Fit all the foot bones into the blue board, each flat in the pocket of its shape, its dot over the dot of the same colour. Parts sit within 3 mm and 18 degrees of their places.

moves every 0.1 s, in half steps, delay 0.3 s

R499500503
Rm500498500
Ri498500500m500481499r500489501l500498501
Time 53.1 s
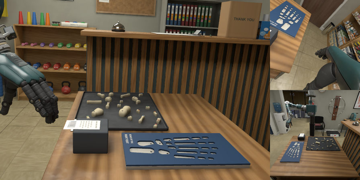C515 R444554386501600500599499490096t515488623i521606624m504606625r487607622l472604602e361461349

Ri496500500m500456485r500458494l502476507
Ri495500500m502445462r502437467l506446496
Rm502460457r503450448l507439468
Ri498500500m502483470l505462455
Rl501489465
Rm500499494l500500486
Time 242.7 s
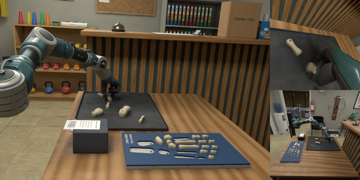C515 R470598572499600500559501581013t515528625i516568625m507543569r490541561l479540555e413525485

R498480496
R500466494
R501456487
R511446468499496498500e504452483
R523444441499492498500e510428472
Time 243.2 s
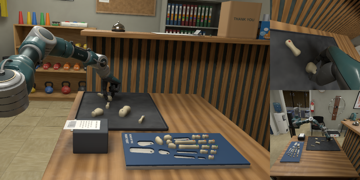C515 R470595572499600500559501581013t515528625i516568625m507543569r490541561l479540555e412524485

R539452411499490498500e522410459
R547470388499486498500e539402447
R552484373497484497500e564398435
R554494368497484497500t500505499m500500499r500500499
R554498366497482497500l500500499
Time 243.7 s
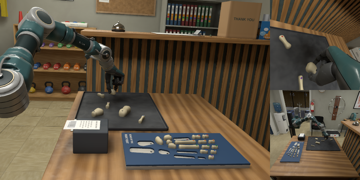C515 R478584555501600500553500585013t516528625i516568625m507543569r490541561l479540555e416503475

R554498366497482497500r500501499
R554498366497482497500t500506498i500495499m500501499r500501499e620442387
R554498366498482496500r500501499e618460377
R554498366498482496500m500500499l501501499e596474381
R553498369498484496500t501505499r500500499e566486398
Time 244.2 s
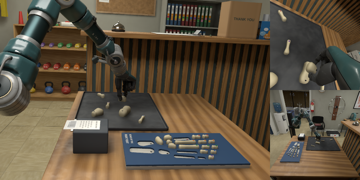C515 R492583520504600498539500592013t515528624i515568625m507544568r490541560l478540554e443481450

R551498369497484497500e536488423
R553498369497482497500e505490459
R554496368498482496500e490492487
R554496368498484496500e493498505
R554498368498484496500e504508520
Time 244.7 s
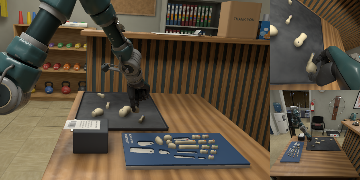C515 R507583486507600498524500597013t516528624i515568625m507544567r490542559l479541554e459476424

R555498370498482496500e514518535
R554498372498482496500e528530547
R550498378498484496500e541540548
R541508399499488498500e549546541
R530518425499490498500e552548533
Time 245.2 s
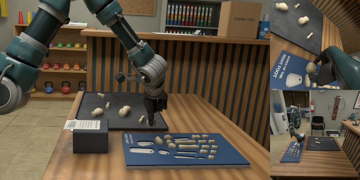C515 R522583453510599499509500600013t516528624i515568625m507544567r490542559l479541554e460478428

R517526456e543546532
R507530480e532540530
R501528493e523534525
R499522498e518526518
R497512499
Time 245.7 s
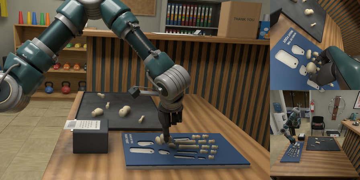C515 R529588436512599500502500600013t516528624i515568625m507544567r490542559l479541554e470488437

R497504499t499505499
hold
R497500499500498500500
hold
hold
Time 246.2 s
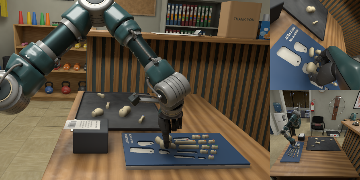C515 R529591435512599500502500600013t515528624i515568625m507544567r490542559l479541554e471491440

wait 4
R498498501
hold
hold
hold
R497512499500502500500
R496524502502502499500
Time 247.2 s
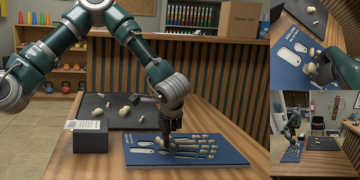C515 R529591436512599500501500600013t514528624i515568625m507544567r490542559l479541554e471491440

R496524502t502505499
R497516499
R495506498
R493502499501500502500t500504499i500496499
R498502501501500513500t499501500i500499500
R504504500501500523500t499500500i500501500
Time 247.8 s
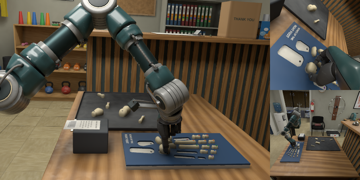C515 R529596436512599500502499600013t516528624i515568625m507544567r490542559l479541554e474493439

R506504498499500520500t500499500i500502500
R501502497t500498500i500502500
Ri500502500
Rt500497500m500500501r500500501l500500501
R497496499t500496500m500500504r500500502l500498502
